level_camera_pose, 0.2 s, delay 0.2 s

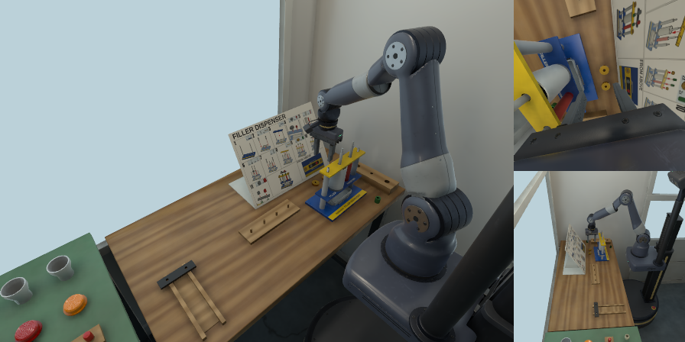R 235 617 882, 1 100 -1, -70 1 71, 52. Base. Camera 778, -2 62 79, 100 3 0
R559654471501600499430501571052 B500500500

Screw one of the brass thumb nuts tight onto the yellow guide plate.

R556675473500600500429500570052
